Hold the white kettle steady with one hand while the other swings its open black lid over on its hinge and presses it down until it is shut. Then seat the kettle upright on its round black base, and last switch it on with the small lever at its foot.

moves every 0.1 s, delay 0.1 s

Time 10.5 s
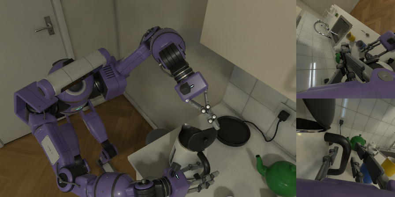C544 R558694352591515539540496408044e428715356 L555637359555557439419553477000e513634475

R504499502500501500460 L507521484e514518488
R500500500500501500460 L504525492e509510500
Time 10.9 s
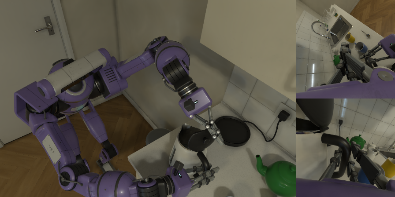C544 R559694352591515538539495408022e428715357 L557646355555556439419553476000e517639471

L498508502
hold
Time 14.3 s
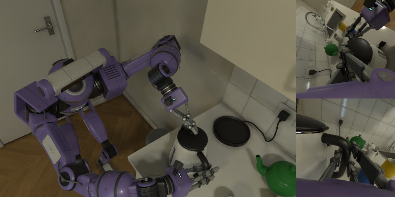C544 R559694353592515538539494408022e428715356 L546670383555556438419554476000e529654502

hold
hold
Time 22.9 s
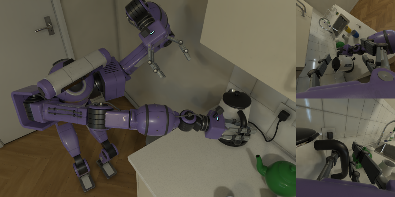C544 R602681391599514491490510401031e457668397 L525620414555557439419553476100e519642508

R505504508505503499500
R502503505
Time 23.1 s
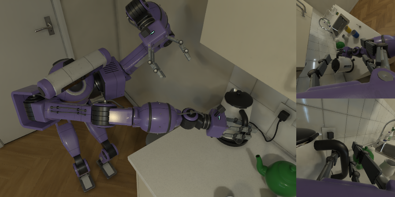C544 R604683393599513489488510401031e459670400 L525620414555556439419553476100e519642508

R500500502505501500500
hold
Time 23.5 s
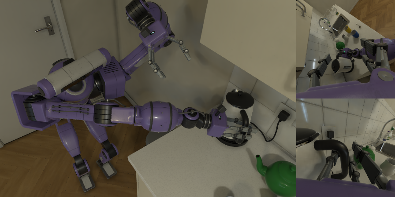C544 R605683394598513488487510401031e460671402 L525620414555557439419553476100e519642508

hold
R498497501506500499500
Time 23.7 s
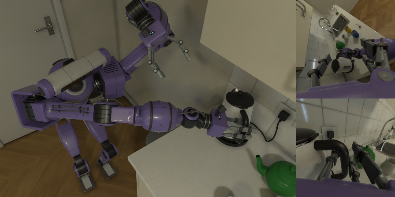C544 R605683394598514488487512402031e460670402 L525620414555557439419553476100e519642508

R498498501506500499500
hold
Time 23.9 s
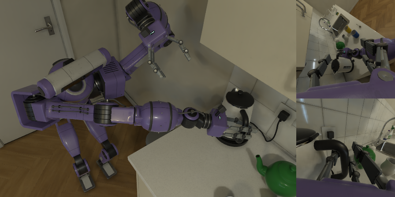C544 R605684394598513488487513402031e460671402 L525620414555557439419553476100e519642508

R497496500506500500500
hold
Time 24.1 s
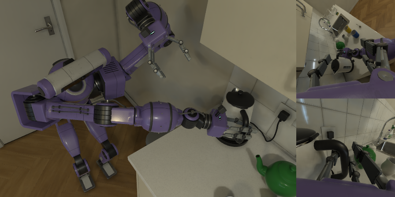C544 R605684394598513488487513402031e460671402 L525620414555557439419553476100e519642508

hold
hold
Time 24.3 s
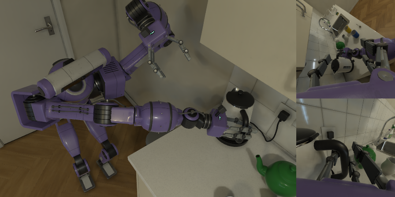C544 R605683394598513489487513402031e460671402 L525620414555556439419553476100e519642508

R498497501506500500500
hold
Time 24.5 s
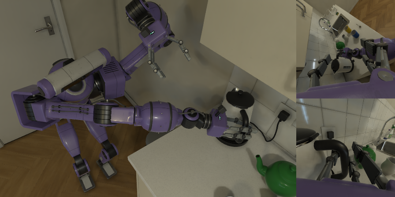C544 R605683393598514489487514402031e460671402 L525620414555557439419553476100e519642508

L497499501
hold
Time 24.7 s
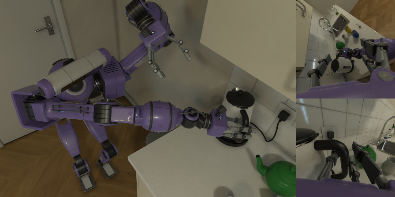C544 R605683394598514489487514402031e460671402 L525620414555557439419553476100e519642508

hold
L498499500
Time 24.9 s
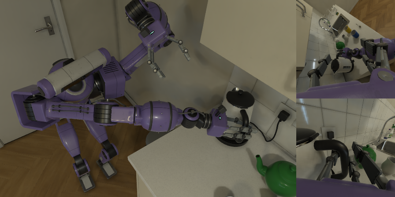C544 R605683394598514489487514402031e460671402 L525620414555557439419553476100e519642508

hold
L498498501
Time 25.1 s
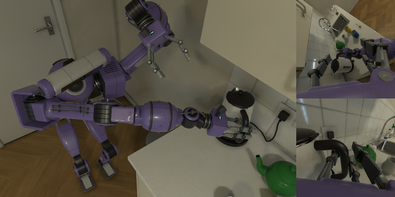C544 R605683394598514489487514402031e460671402 L525620414555556439419553476100e519642508

R497496500e498499497 Le500503497
Re498499497 L498498501e499505495
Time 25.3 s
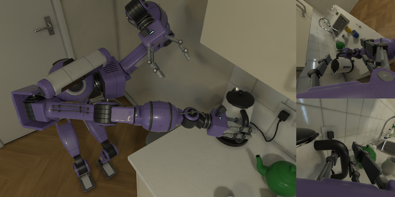C544 R605683394598514489487514402031e460671402 L525620414555557439419553476100e519642507

Re498500498 Le498506494
Re499500498 Le497507493
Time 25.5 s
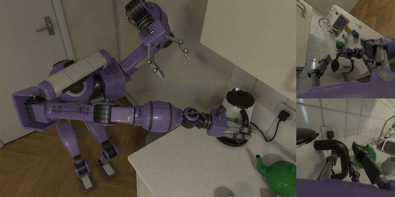C544 R605684394598514489487514402031e460671402 L525620414555557439419553476100e519643506

Re498501499 Le497509492
Re498502499 Le496509492
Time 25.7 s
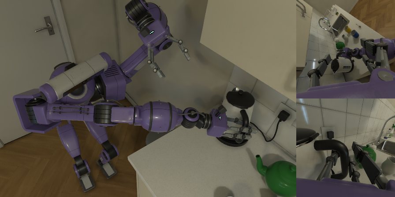C544 R605684394598514489487514402031e460672402 L525620414555557439419553476100e518644505

Re499502498 L498499500e496508493
R498497501e499502498 L499500500e498506495
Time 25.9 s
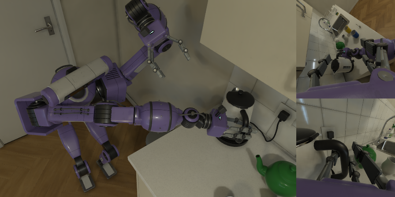C544 R605684394598514489487514402031e460673402 L525620414555557439419553476100e518646503

Re499502498 Le499504498
hold
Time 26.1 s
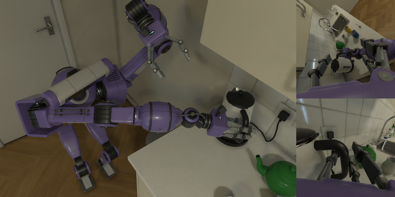C544 R605683394598514489487514402031e460674403 L525620414555557439419553476100e517648502

hold
hold
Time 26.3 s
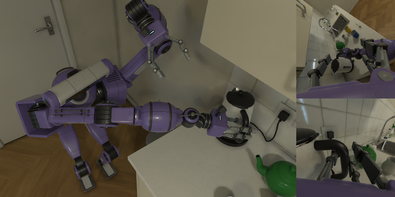C544 R605683394598514489487514402031e460674403 L525620414555556439419553476100e517648502

R497498500
hold
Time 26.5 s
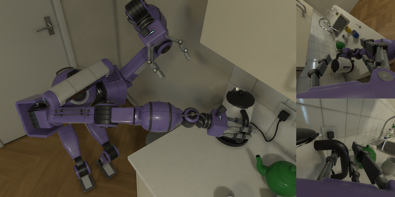C544 R605683394598514489487514402031e460674403 L525620414555556439419553476100e517648502

hold
R497497501e499503491
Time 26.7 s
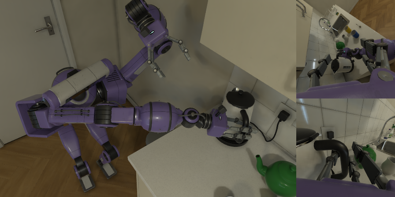C544 R605684394598514489487514402031e460674402 L525620414555557439419553476100e517648502

Re499508486
Re499509487
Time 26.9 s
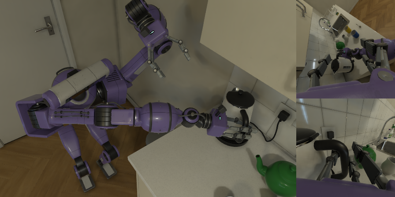C544 R605684394598514488486514402031e460676400 L525620414555556439419553476100e517648502

Re499509489
Re500512489
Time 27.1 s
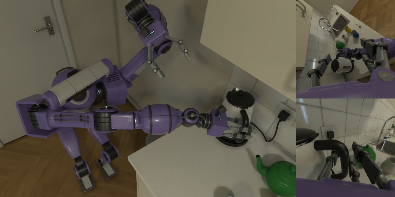C544 R605683393598514488486514402031e460678398 L525620414555557439419553476100e517648502

Re501512491
R498497501506499499500e501512493 Le500500501
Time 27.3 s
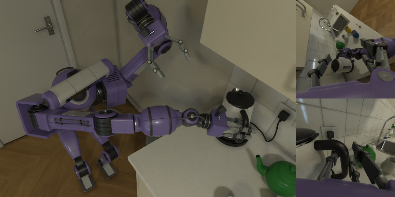C544 R605684394598514488486514402031e460679397 L525620414555556439419553476100e517648502

Re501513494 Le500500500
R498497501506500499500e501513495 Le500500499
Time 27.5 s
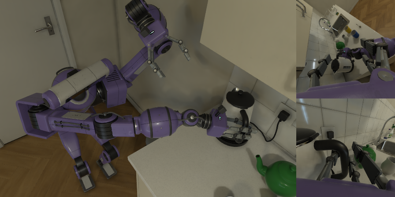C544 R605684393598514489487514402031e460683395 L525620414555556439419553476100e517648502

R497497502506502500500
R497499501506503500500
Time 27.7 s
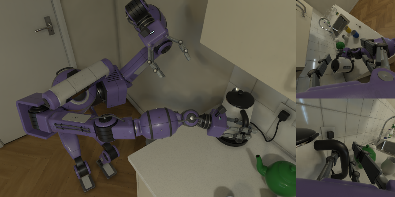C544 R605684393598514488486515402031e460684395 L525620414555557439419553476100e517648502

R496498502506505500500
R495499501506507500500
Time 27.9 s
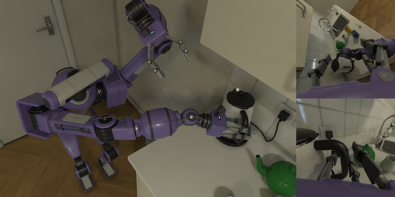C544 R604684393598515484482515403031e460685395 L525620414555557439419553476100e517648502

R495499502506508500500
R494500500506508501500
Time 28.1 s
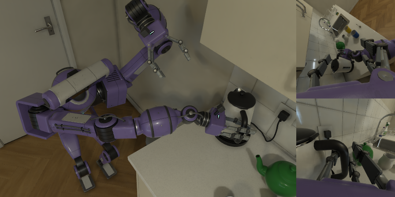C544 R604685393597515479477515404031e460685395 L525620414555557439419553476100e517648502

R494500500506507500500
R495499500506507500500
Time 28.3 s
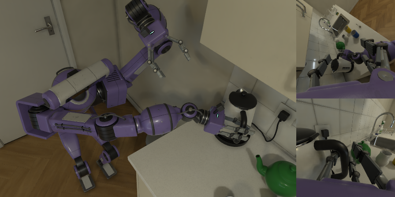C544 R602686393595516472470516406031e461684396 L525620414555557439419553476100e517648502

R496498500506506500500
R497497500506504499500
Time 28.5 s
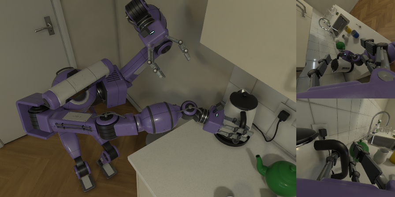C544 R602686393593517469466516407031e461684398 L525620414555557439419553476100e517648502

R497497500
R498497501505501498500
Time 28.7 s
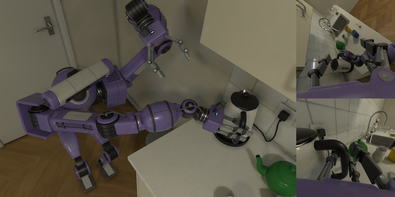C544 R602686393593517467464517408031e462684399 L525620414555557439419553476100e517648502

hold
hold
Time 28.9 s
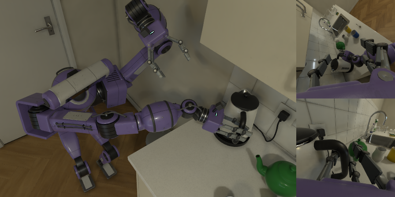C544 R602686393593517466463517408031e462684399 L525620414555557439419553476100e517648502

hold
hold
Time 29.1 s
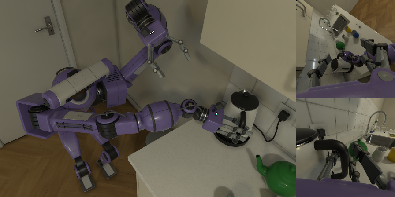C544 R602686393593517466463517408031e462684399 L525620414555557439419553476100e517648502

R498496500
R497495500
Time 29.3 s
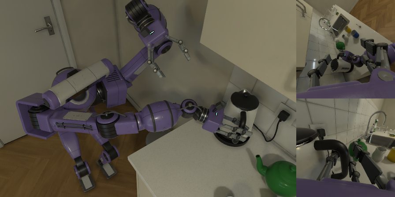C544 R602686393593517466463517408031e462684399 L525620414555557439419553476100e517648502

hold
hold
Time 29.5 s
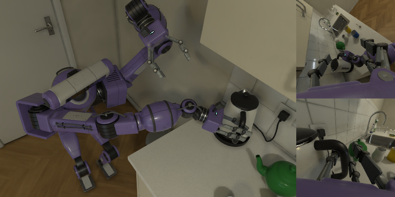C544 R601686393593517466463517408031e461684398 L525620414555556439419553476100e517648502

hold
R499500500
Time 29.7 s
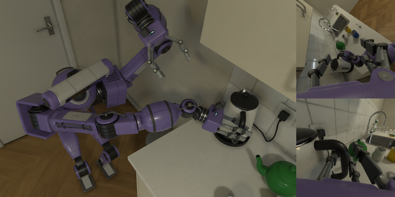C544 R601686393593517466463517408031e461684398 L525620414555557439419553476100e517648502

R499504500505500499500
R499506500
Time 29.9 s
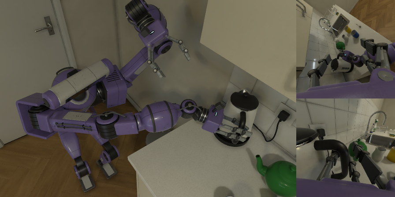C544 R601687393592517466463517408031e461685398 L525620414555556439419553476100e517648502

R499505500
R499504500
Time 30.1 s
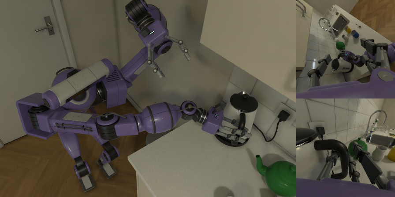C544 R601689393593517466463517408031e462686398 L525620414555557439419553476100e517648502

R499503501505500499500
R499502502
